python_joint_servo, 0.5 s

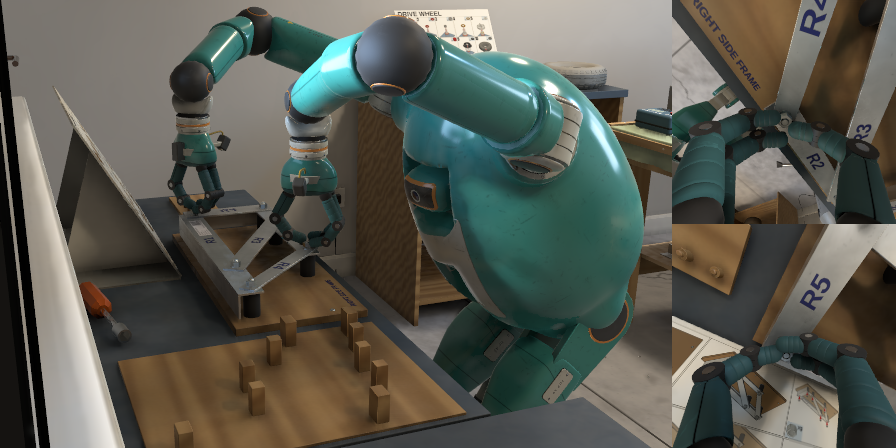R joints 132 73 -100 107 105 -76 -64, 510 -207 59, 1 0 -100, -52 86 -1, 0, tips 0 -10 129, 12 1 127, -12 14 131. L joints 140 52 -98 123 -73 69 60, 381 38 57, 0 0 -100, 83 -56 0, 3, tips 0 13 129, 12 -11 131, -12 -3 128. Torso joints 355. Base. Camera 830 1262 504, -36 -88 -30, -93 37 1
right.servo_j([2.296, 1.283, -1.748, 1.865, 1.835, -1.328, -1.117])
right.gripper.move(0.000)
right.move_thumb(0.000, -0.010, 0.129)
right.move_index(0.012, 0.001, 0.127)
right.move_middle(-0.012, 0.014, 0.131)
left.servo_j([2.440, 0.905, -1.709, 2.143, -1.283, 1.206, 1.051])
left.gripper.move(0.003)
left.move_thumb(0.000, 0.013, 0.129)
left.move_index(0.012, -0.011, 0.131)
left.move_middle(-0.012, -0.003, 0.128)
torso.move(0.355)
base.move(0.000, 0.000, 0.000)

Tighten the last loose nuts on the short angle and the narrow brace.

right.servo_j([2.361, 1.251, -1.839, 1.852, 1.875, -1.286, -0.091])
right.move_thumb(0.000, -0.001, 0.123)
right.move_index(0.012, 0.000, 0.126)
right.move_middle(-0.012, 0.002, 0.125)
left.servo_j([2.359, 0.927, -1.624, 2.155, -1.322, 1.268, -0.032])
left.gripper.move(0.000)
left.move_thumb(0.000, 0.005, 0.124)
left.move_index(0.012, 0.000, 0.125)
left.move_middle(-0.012, -0.001, 0.126)
